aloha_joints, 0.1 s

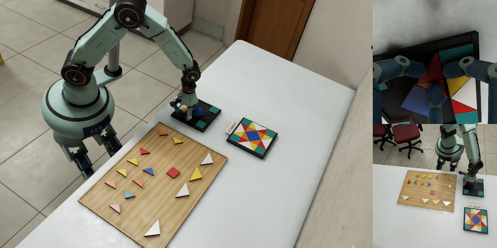R joints -44 25 113 -14 36 -94, 299 313 22, 0 -1 -100, -85 52 0, 26, tips 0 -21 132, 18 10 132, -18 11 132. Torso joints 175. Base. Camera 987 -475 1036, -45 53 -72, 70 71 8
[-0.770, 0.431, 1.966, -0.237, 0.629, -1.637, 0.18, 0.000, -0.021, 0.132, 0.018, 0.010, 0.132, -0.018, 0.011, 0.132, 0.175, 0.000, 0.000, 0.000]

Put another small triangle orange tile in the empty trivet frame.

[-0.771, 0.425, 1.965, -0.235, 0.636, -1.638, 0.19, 0.000, -0.023, 0.132, 0.020, 0.011, 0.132, -0.019, 0.011, 0.133, 0.175, 0.000, 0.000, 0.000]
